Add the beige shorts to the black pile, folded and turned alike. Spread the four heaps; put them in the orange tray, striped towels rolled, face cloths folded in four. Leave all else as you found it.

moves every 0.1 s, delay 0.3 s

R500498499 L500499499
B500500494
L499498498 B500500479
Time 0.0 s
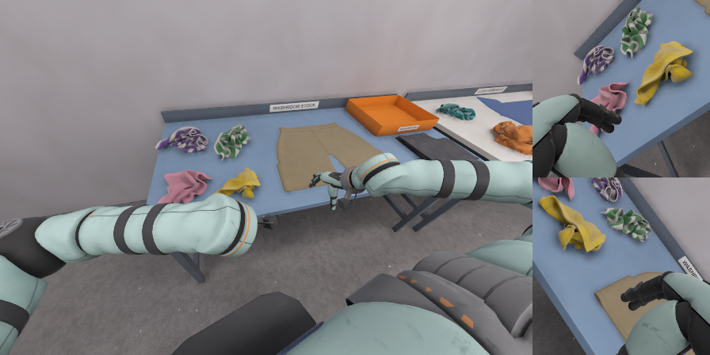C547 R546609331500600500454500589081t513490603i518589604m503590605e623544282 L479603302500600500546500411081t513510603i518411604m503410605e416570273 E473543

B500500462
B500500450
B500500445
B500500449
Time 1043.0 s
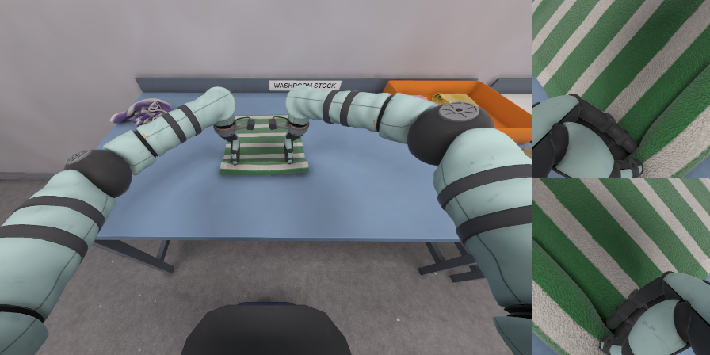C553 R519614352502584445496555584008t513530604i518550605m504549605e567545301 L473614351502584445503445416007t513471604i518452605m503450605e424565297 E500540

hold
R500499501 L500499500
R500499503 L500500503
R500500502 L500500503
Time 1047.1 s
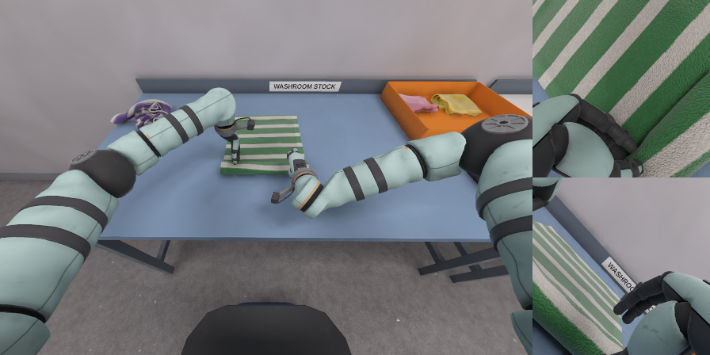C553 R519610343498585553497447585046t512510605i518569606m504569605e585547297 L473615353502584446503446416007t513471604i518453605m503450605e426565298 E500540

R500509499
R500508499
hold
hold
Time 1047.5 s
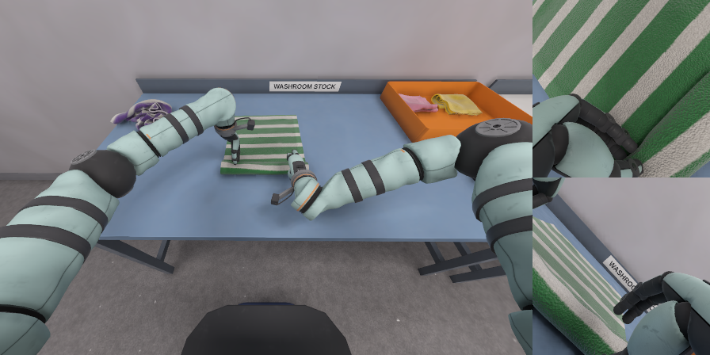C553 R519613343498585553497447585046t512510605i518569606m504569605e585549297 L473615353502584446503446416007t513471604i518453605m503450605e426565298 E500540

hold
R500499499
Rt500504500i500497500m500497500
Rt500510500i500492500m500491500
R500499500t500513500i500488500m500488500
Rt500512500i500487500m500488500
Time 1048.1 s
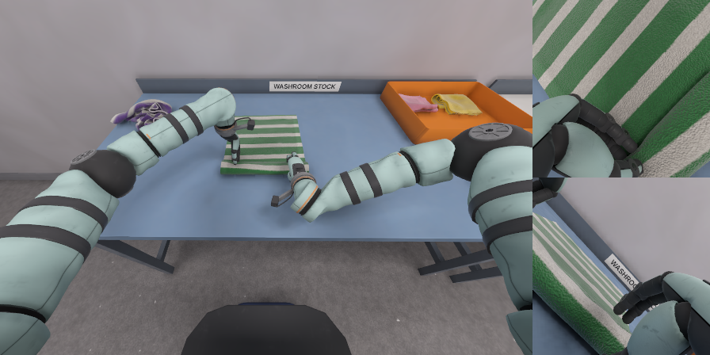C553 R519615343498585553497447585046t512510605i518569606m504569605e584551297 L473615353502584446503446416007t513471604i518453605m503450605e426565298 E500540

R500500500t501504499i500496499m500498499
R500500500t502519494i500488496m500494498
R500500500t504531486i499480492m500489496
Rt505535481i499476490m500486495
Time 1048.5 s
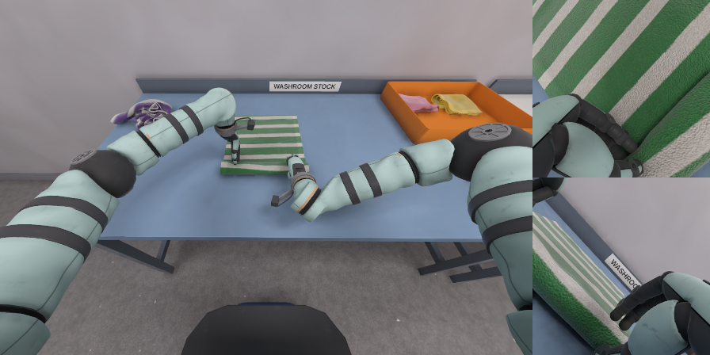C553 R519615343498585553497447585024t512521605i518558606m504558606e584551297 L473615353502584446503446416007t513471604i518453605m503450605e426565298 E500540

R499499500t504527485
R499500500t504525487i500481492
R500500500t503522489i500484493m501493497
R501500501t503518492i500486495m501494498
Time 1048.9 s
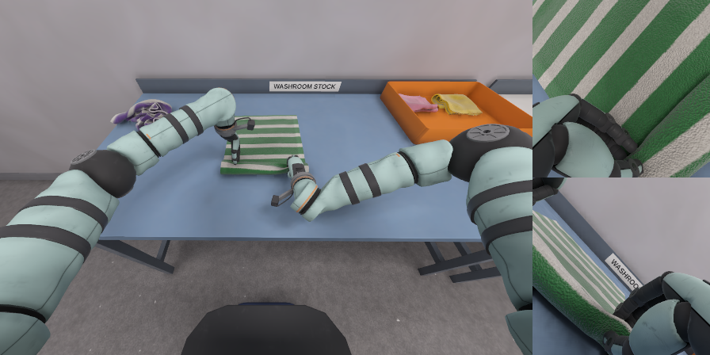C553 R519616344498585553497447585004t513534602i517550603m503551603e584551297 L473615353502584446503446416007t513471604i518453605m503450605e426565298 E500540

Rt503513494i502488496m501495499
R500500500t500509497i499492498m500496500
R500500501t500505499i500494499m500497500e496498502
Rt500503499i500495499m500498500
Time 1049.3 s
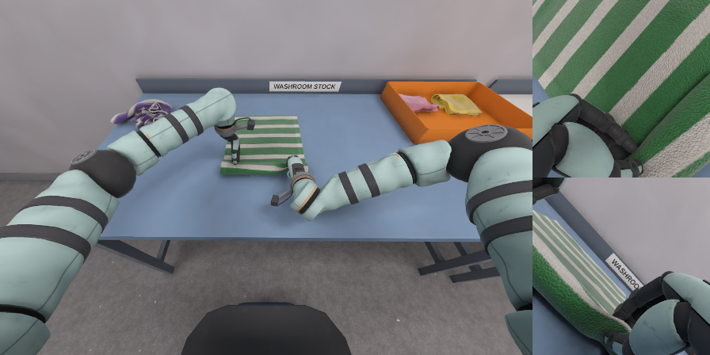C553 R519616345498585553497447585004t514534602i518550604m504551604e584552297 L473615353502584446503446416007t513471604i518453605m503450605e426565298 E500540

Rt500502500i500496500
R500499499t500502500i500497500m500499500
Rt499501500i500498500
hold
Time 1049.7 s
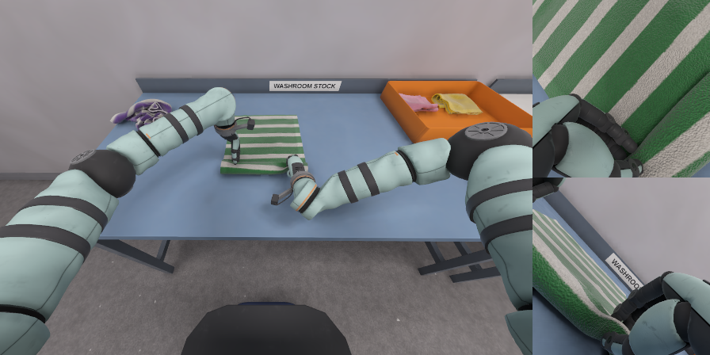C553 R519616345498585553497447585006t514532603i518550605m504550605e583551298 L473615352502584446503446416007t513471604i518453605m503450605e425565298 E500540

Rt499502500
Rt499501500
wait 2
L500498499502500500500t500504501i500495501m500495501
Ri500499500 L500497499504500500500t500512501i500486501m500487501
L500496499505500500500t500518500i500480500m500484500
L499496499507500500500m500485500
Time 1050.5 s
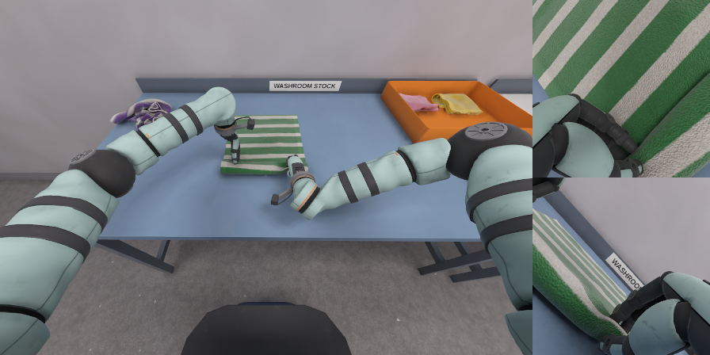C553 R519616345498585553497447585008t513529605i518550606m504550605e583551297 L473615352502584446503446416007t513471604i518453605m503450605e425565298 E500540

L500496500509500500500t500510500
L500495500510500500500
L500493499512500500500
L500492498513500500500
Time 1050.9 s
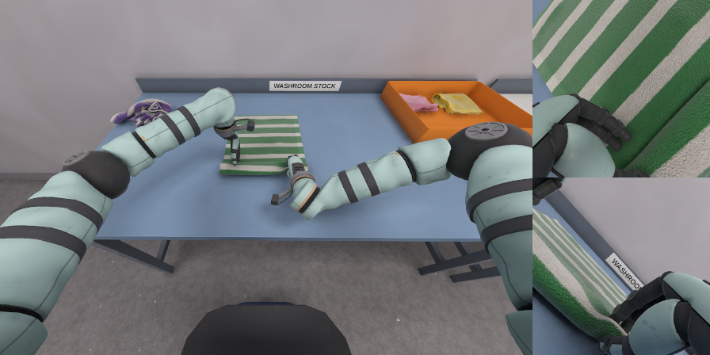C553 R519616345498585553497447585009t513529605i518550606m504550605e583551297 L473614353501588453503453412038t513486604i518435606m503436605e422566297 E500540

L500492497514500501500
L499491496515499501500
L500492495513500500500
L501492494511500500500
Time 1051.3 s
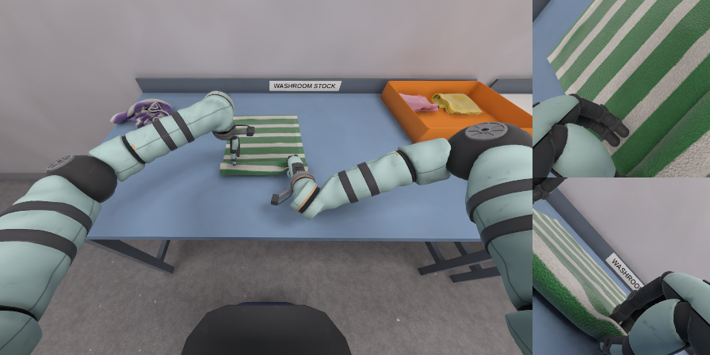C553 R519616345498585553497447585009t513529605i518550606m504550605e583551297 L473612354501595470503470405046t512490605i518432605m503431605e416566295 E500540

L500493494510500500500
Rm500499500 L500494494510500501500
L500494492511500501500
L500495490513500500500
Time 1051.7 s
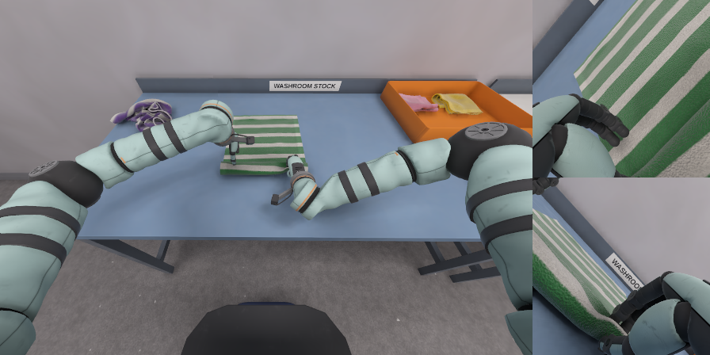C553 R519616345498585553497447585009t513529605i518550606m504550605e583551298 L473609353501599490504490401046t512490605i518432605m503431605e410567293 E500540

L501496489514500500500
L501496489515500501500
L501498489514500501500
L500501489513500501500
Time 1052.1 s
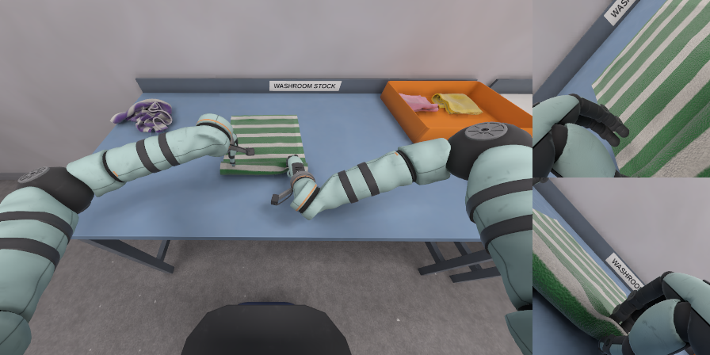C553 R519616345498585553497447585009t513529605i518550606m504550605e583551298 L473607350500600508504508400046t512490605i518432605m503431605e406569290 E500540

L500502489513500500500
L501502489513500500500
L501504491512500501500
L501506494510500501500
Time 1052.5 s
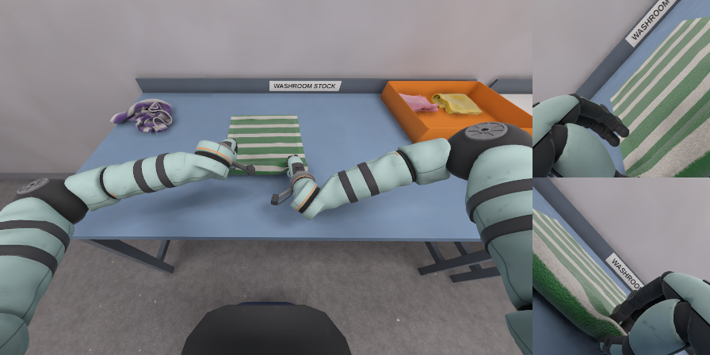C553 R519616345498585553497447585009t513529605i518550606m504550605e583551298 L473606346499596529504529404046t512490605i518432605m503431605e403574287 E500540

L500506495509500500500
L500506495508500500500e500507496
L501503496505500500500e501503499
hold
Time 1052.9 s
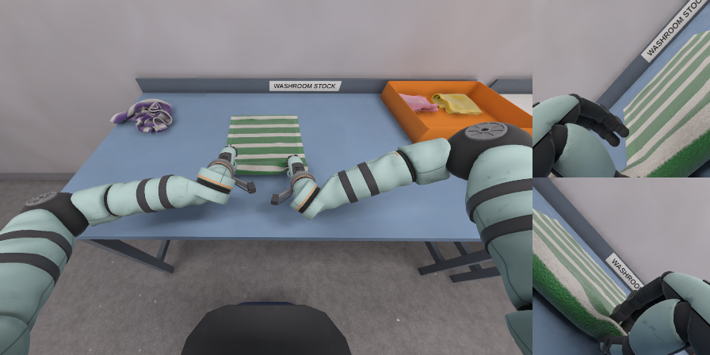C553 R519616345498585553497447585009t513529605i518550606m504550605e583551298 L473608344498589546503546411046t512490605i518432605m503431605e402580284 E500540

L500499499
hold
L500499499
L500503499
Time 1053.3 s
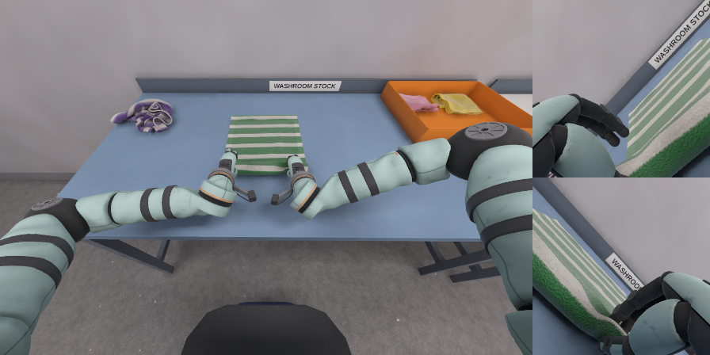C553 R519616345498585553497447585009t513529605i518550606m504550605e583551298 L473610342498585553503553415046t512490605i518432605m503431605e402582282 E500540

L500507499
L500508500
L500507500
L500504500
hold
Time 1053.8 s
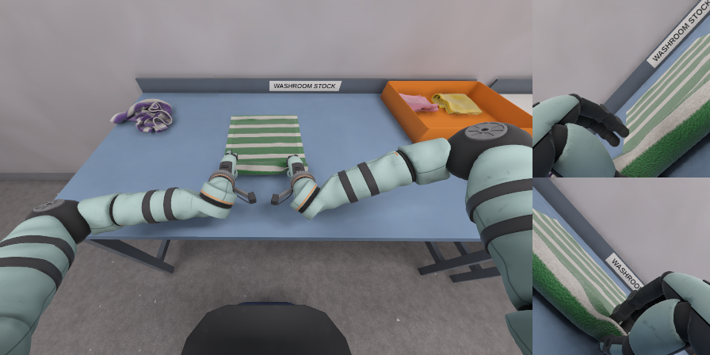C553 R519616345498585553497447585009t513529605i518550606m504550605e583551298 L473613342498585553503553415046t512490605i518432605m503431605e402583282 E500540

hold
L500499499t500496500i500503500m500503500
L500500500t500490500i500508500m500509500
Lt500487500i500512500m500512500
L500499500t500488500i500512500m500512500
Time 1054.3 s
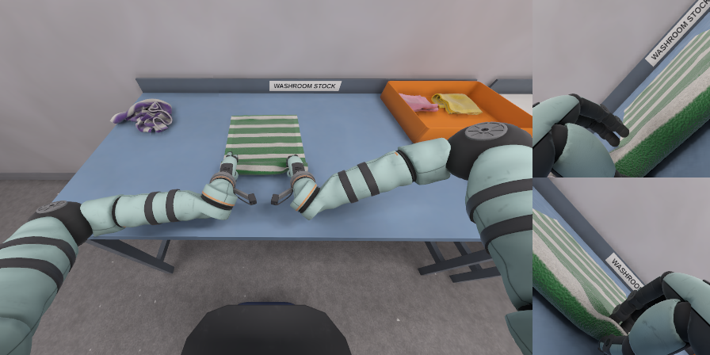C553 R519616345498585553497447585009t513529605i518550606m504550605e583551298 L473615343498585553503553415046t512490605i518432605m503431605e402584282 E500540

L500499500t500497499i500503499m500502499
L500500500t502482495i499511497m501507498
L500500501t503469487i499519493m501511496
Lt505464482i499524490m501514495
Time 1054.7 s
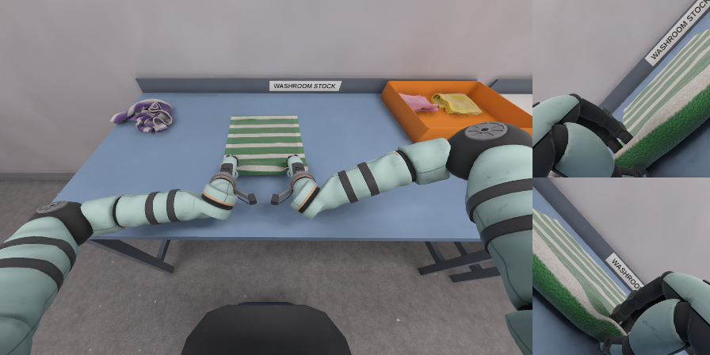C553 R519616345498585553497447585009t513529605i518550606m504550605e583551298 L473615343498585553503553415022t513478605i518444605m503443606e402584281 E500540

L501500500t504472484m500511496
Lt503475486i499519492
L500500500t503478488i500517493m500508497
Lt502481491i499515494
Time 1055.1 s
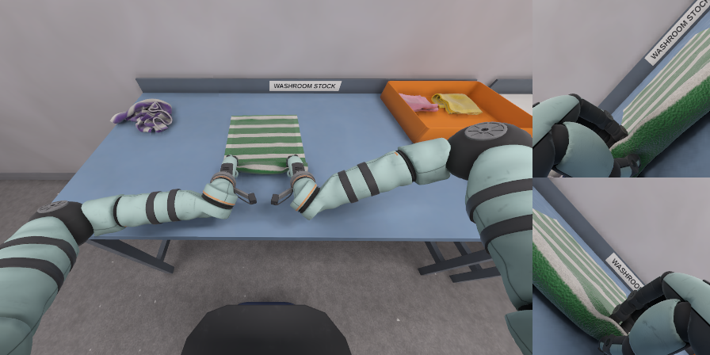C553 R519616345498585553497447585009t513529605i518550606m504550605e583551298 L473616344498585553503553415005t514467602i517449604m504449604e402584282 E500540

L500500500t499485494i496511497m500506499
L500500501t500490497i498509498m500504500
Lt499494499i499507499m500503500
Lt499495499i499506499
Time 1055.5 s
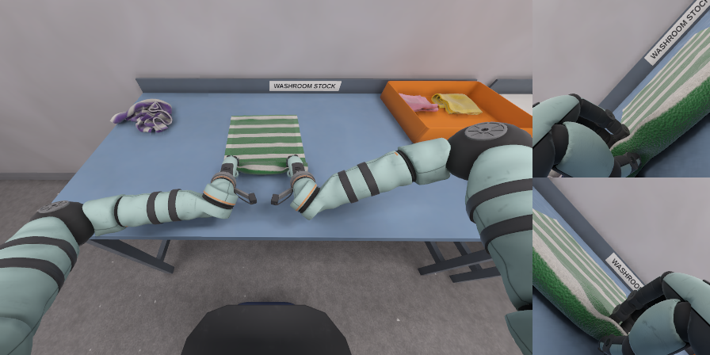C553 R519616345498585553497447585009t513529605i518550606m504550605e583551298 L473616344498585553503553415004t515466602i519450604m503450604e402584282 E500540

Lt499496499i499505499m500502500
Lt499497499i499504499
Lt499498499i499503499
Lt499498500
Lt499498500i500502500m500501500
L500499499t499498500
hold
R500499498499500500500 L500499498
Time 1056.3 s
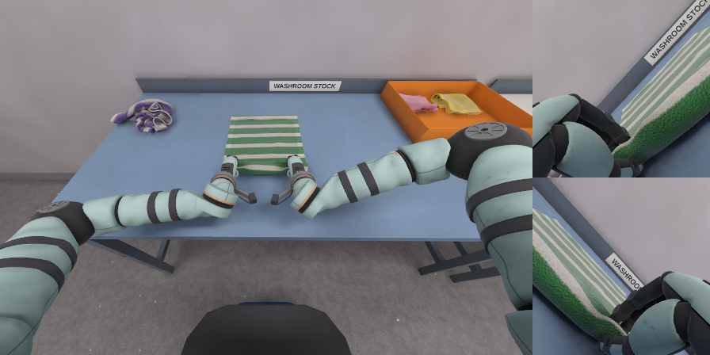C553 R519616345498585553497447585009t513529605i518550606m504550605e583551298 L473616345498585553503553415008t514471604i518450605m503451605e403584282 E500540

R500498495 L500499495499500500500i500502499
R500498492498500500500 L500498492498500500500e500498501
R500498491498500500500 L501498491498500500500
R500498489498500500500 L501498490498500500500
R501498487 L501498488498500500500
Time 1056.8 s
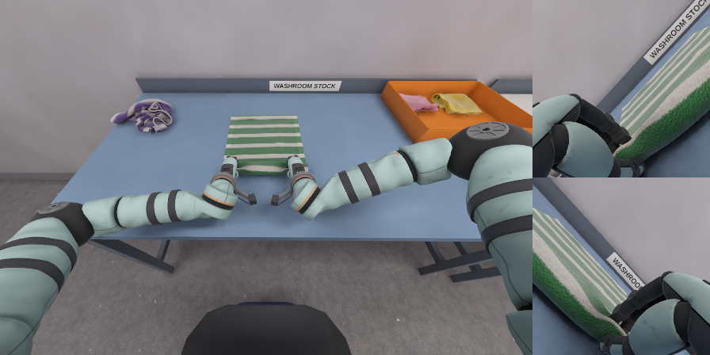C553 R519616344498585552497448585009t513529605i518550606m504550605e583550298 L473616343498585552503552415009t513472605i518450606m503450606e402584281 E500540

R501498486499500500500 L500498486
R501499486498500500500 L500499485499500500500
R500499486 L500499486
R500499486499500499500e505510497 L501499486499500500500e500502498
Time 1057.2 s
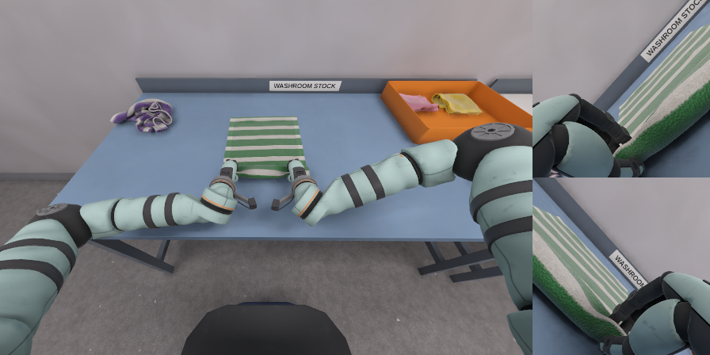C553 R519616339498587550497450587009t513529605i518550606m504550605e585551297 L473616338498587549503550413009t513472605i518450606m503450606e402585281 E500540

R501499486e506512497 L501499486498500500500
R501499485499500500500e503508498 L501499486
R500499488 L501499488
R500499494 L500498493
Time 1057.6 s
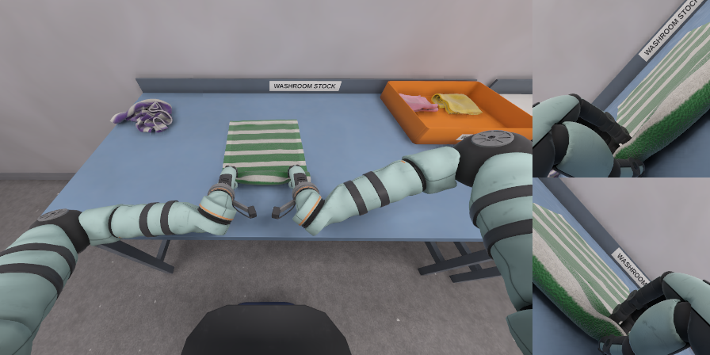C553 R520616333498588548496452588009t513529605i518550606m504550605e587553296 L474616332498588548503548412009t513472605i518450606m503450606e401587279 E500540

hold
hold
hold
R500497501495500500500 L501497501495500500500
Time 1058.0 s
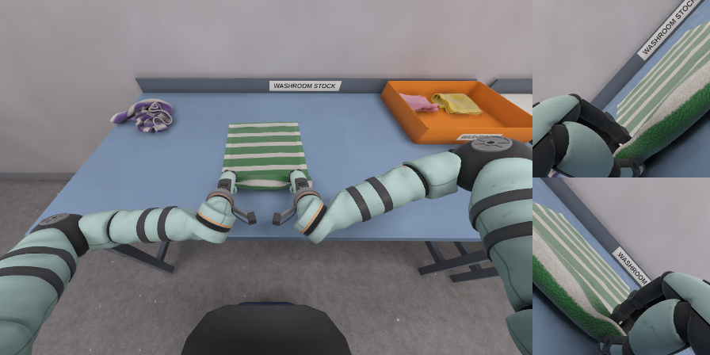C553 R520616329498588547496453588009t513529605i518550606m504550605e588556296 L474616329498588547503547412009t513472605i518450606m503450606e401589277 E500540

R499495503491500500500 L500496503491500500500
R500495504489500500500 L500495504490500499500
R500495505489500499500 L500495504489500499500
R500494505490500499500 L500494504489500500500e502488508
R500494505489500500500 L500494504490500500500e502487508
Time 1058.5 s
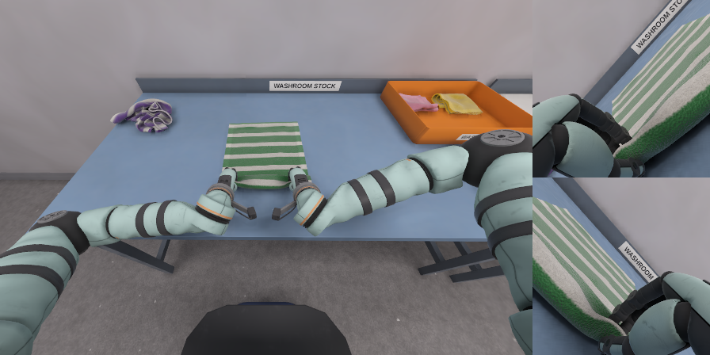C553 R519615330498592539496461592009t513529605i518550606m504550605e588553296 L474615329498592539504539408009t513472605i518450606m503450606e401588278 E500540

R500494505489500500500 L500495504490500500500
R500495505490500500500 L500494505489500499500
R500495505490500500500 L500494505489500499500
R500494505490500499500 L500494506490500500500
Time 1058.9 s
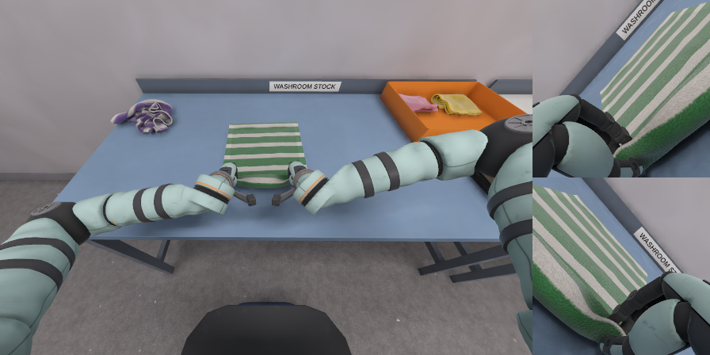C553 R519614332499597523496477597009t513529605i518549606m504550605e589546296 L474614331499597524504524403009t513472605i518450606m503450605e402584281 E500540

R500495505489500499500 L500495505490500500500
R500495506489500500500 L499495505489500500500
R500495507488500500500 L499496507488500500500
R500496509486500499500e491492503 L500496510487500499500
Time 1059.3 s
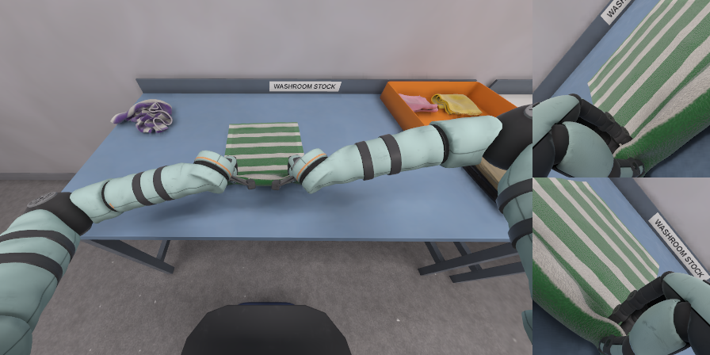C553 R519613334500600508496492600008t513529605i518549606m504550605e589541295 L474613333500600507504507400009t513472605i518450606m503450605e403579284 E500540

R499497510486500499500 L500496510486500499500
R499497510486500500500 L499497510486500500500
R500498510487500500500 L500498510487500499500
R500500509488500499500 L500499509487500499500
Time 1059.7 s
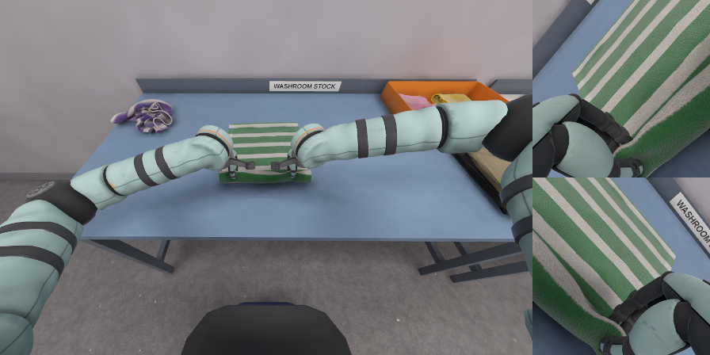C553 R519611338501599487496513599008t512529605i518549606m504550605e586538296 L473612337501599488504488401009t513472605i518450605m503450605e405575288 E500540

R500500509488500499500 L500500509488500500500
R500500509488500500500 L500500509489500500500
R500501508490500500500 L500501508490500499500
R500502507492500500500 L499502507492500499500
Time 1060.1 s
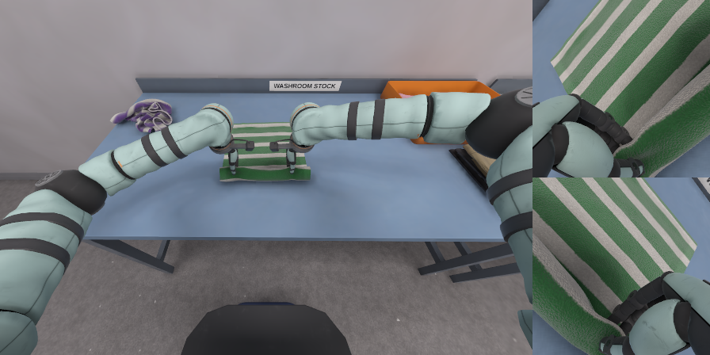C553 R519611342502595467496533594008t512529605i518549606m504550605e582538297 L473611341501594467504467406009t513472605i518450605m503450605e410572291 E500540

R500502507493500499500 L499502506493500500500
R500502506493500499500 L500501506493500500500
R500502506494500500500 L500502507494500500500
R500502506496500500500 L500503507496500500500
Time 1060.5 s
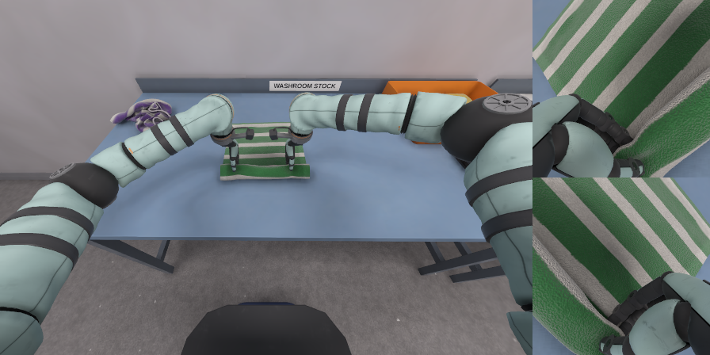C553 R519612345502588453496547588008t512529605i518549606m504550605e576541299 L473613344502588453503453412009t513472605i518450605m503450605e416570294 E500540

R500501503498500500500 L500501503498500500500
R500500500
hold
hold
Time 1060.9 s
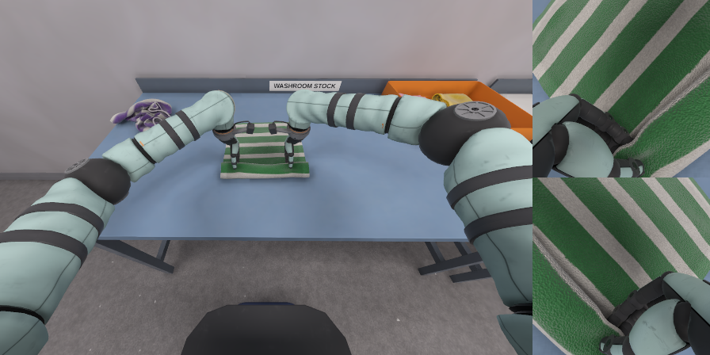C553 R519614348502584446496554584008t512529605i518549606m504550605e571545300 L473614347502584445503445416009t513472605i518450605m503451605e422569296 E500540

hold
hold
R500499502 L500499502
R500499504 L500499504
R500499502
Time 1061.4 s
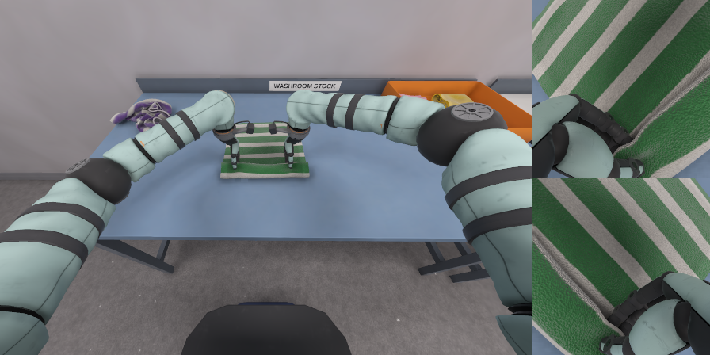C553 R519614348502584446496554584008t512529605i518549606m504550605e570545301 L473614347502584446503445416009t513472605i518450605m503451605e422569296 E500540

hold
hold
hold
hold
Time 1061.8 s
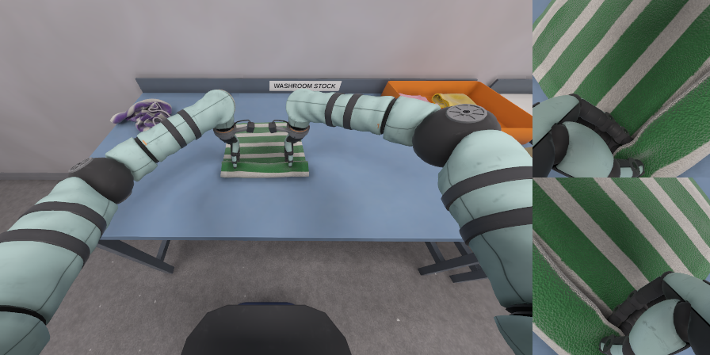C553 R519614349502584446496555584008t512529605i518549606m504550605e569546301 L473614348502584445503445416009t513472605i518450605m503451605e423569296 E500540

R500498499502500500500t500499500i500501500m500501500
R500497500504500500500t500491501i500509501m500509501
R500497500506500500500t500482500i500518500m500518500 L500498499
R500497499507500500500t500480500i499520500m500519500
R501495499508500501500i499514499m500514499
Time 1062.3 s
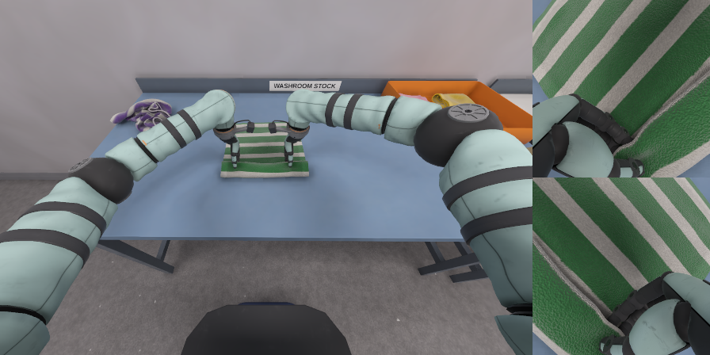C553 R519614350502585447496553585009t512528605i518550606m504550605e570546301 L473614348502584446503445416009t513472605i518450605m503451605e423569296 E500540

R501494499510500501500
R500494499512501500500
R500493499514501500500
R500491497515500501500e510489496
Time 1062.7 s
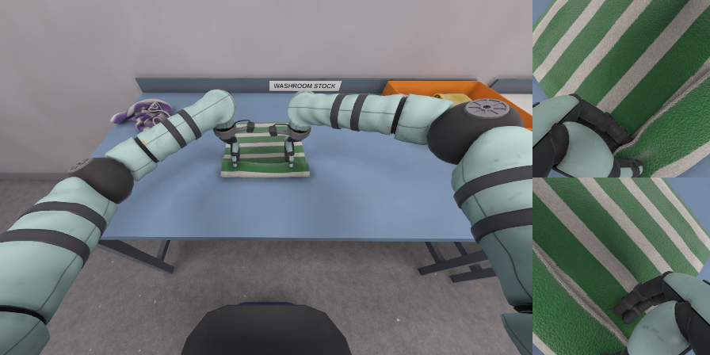C553 R519613350502591458496542590048t512509605i517570606m503570605e573544300 L473614349502584446503445416009t513472605i518450605m503451605e423569296 E500540

R500490495514500501500
R500490494513500500500
R500491494511499500500
R500490494510499501500
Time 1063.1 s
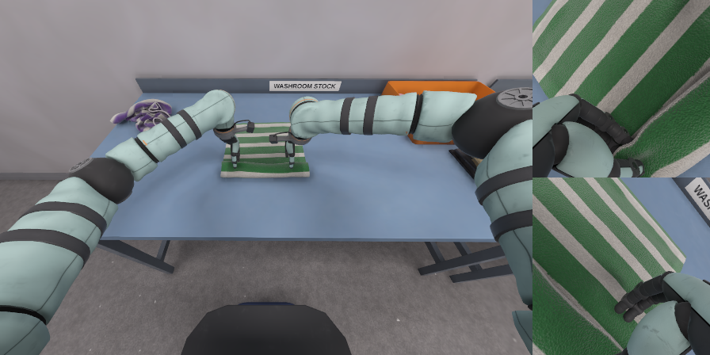C553 R519611351501597475497525597051t512507605i517571606m503571605e579539298 L473614349502584445503445416009t513472605i518450605m503451605e423569296 E500540

R500490493510500500500
R501492490512501500500
R501495487513500500500
R501496486514500500500
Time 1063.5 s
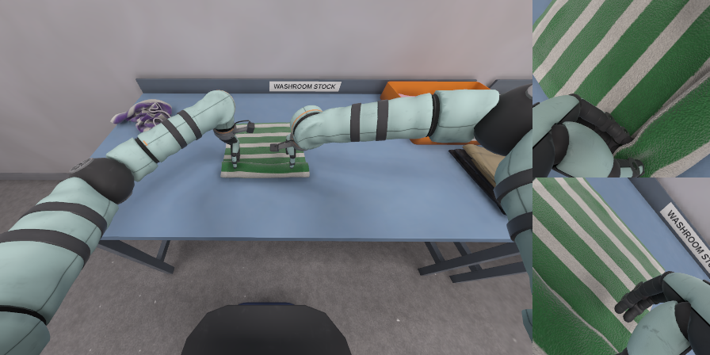C553 R519607349500600495496505600051t512507605i517571606m503571605e583536297 L473615349502584445503445416009t513472605i518450605m503451605e423569297 E500540

R501496486514500501500
R500498488514500501500
R500501491514500500500
R500503492513500500500e500512502
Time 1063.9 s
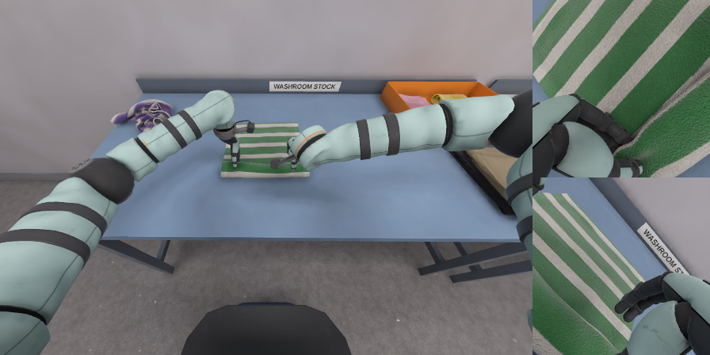C553 R519605345500599516496484599051t512507605i517571606m503571605e586535295 L473615349502584446503445416009t513472605i518450605m503451605e423569297 E500540

R500503492513500500500e497513503
R500504493512500500500
R500507494510500501500
R500507495509500501500 L500498499
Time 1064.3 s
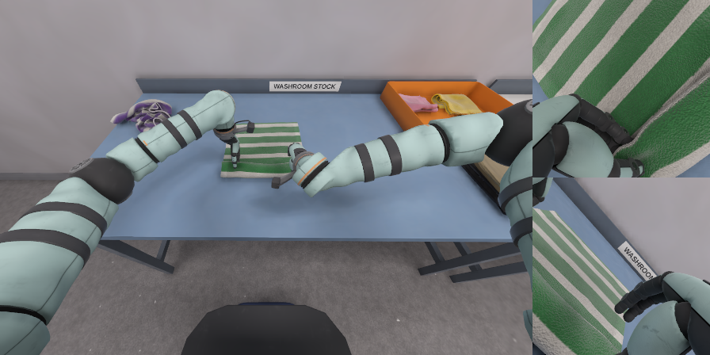C553 R519605342499593537496463593051t512507605i517571606m503571605e588540295 L473615349502584446503445416009t513472605i518450605m503451605e423569297 E500540

R500506495508500500500
R500504496505500500500
hold
R500499499
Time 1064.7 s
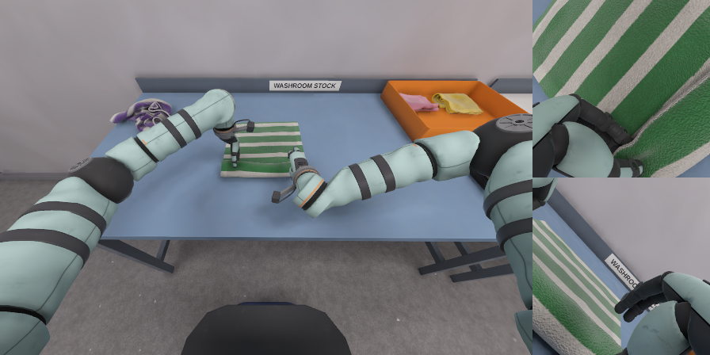C553 R519608340498586550497450586051t512507605i517571606m503571605e587546296 L473614349502584446503446416009t513472605i518450605m503451605e423569297 E500540

hold
R500499499
R500502500
R500505501
R500506501e496502501
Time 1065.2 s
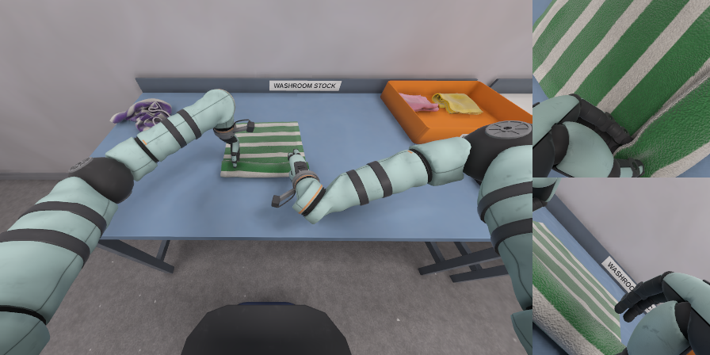C553 R519609339498585553497447585051t512507605i517571606m503571605e587549296 L473614349502584446503446416009t513472605i518450605m503451605e423569297 E500540

R500506501e496502501
R499506501e496504501
R499506501
R500503500
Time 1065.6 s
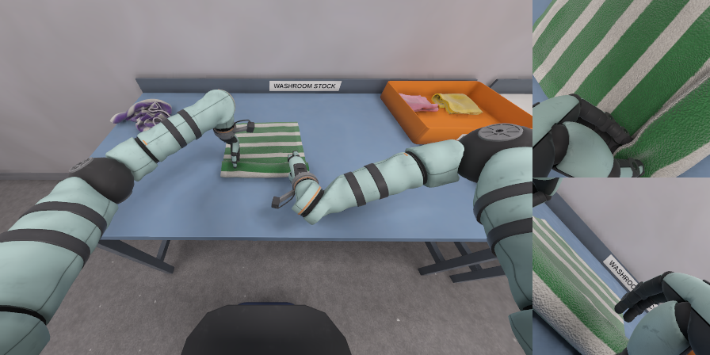C553 R519612340498585553497447585051t512507605i517571606m503571605e586551296 L473614349502584446503446416009t513472605i518450605m503451605e423569297 E500540

hold
hold
hold
R500499500t500502500i500498500m500497501
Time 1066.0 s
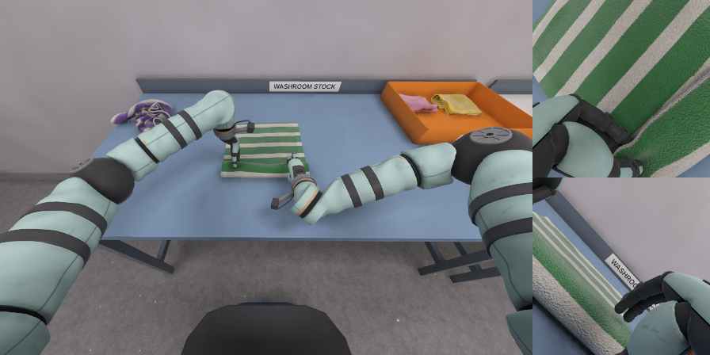C553 R519615341498585553497447585050t512508605i517571606m503571605e585552297 L473615349502584446503446416009t513472605i518450605m503451605e423569297 E500540

R500500501t500507500i500492500m500492501
Rt500511500i500488500m500488500
R500499500t500510500i500488500m500487500
R500499500t500511500i500494500m500494500
R500499500t500504500i500494500m500494500
R500499500t500505500
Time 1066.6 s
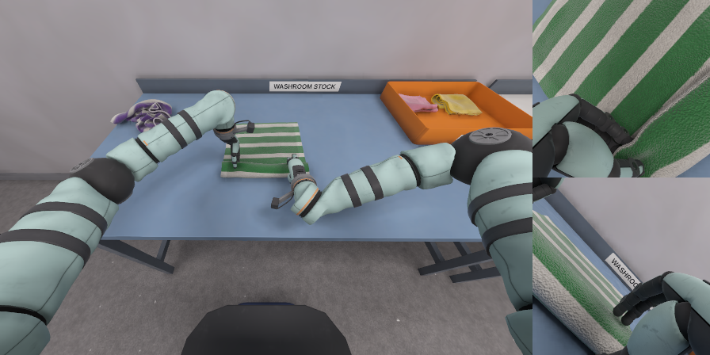C553 R519615342498585553497447585043t512512605i517567606m503567606e585552297 L473615349502584446503445416009t513472605i518450605m503451605e423569297 E500540

R500500501t501513496i500490497m500493498
Rt503526490i500483494m500490496
R500499500t503525490i500483494m500490496
R500499501t501512496i500490497m500494498
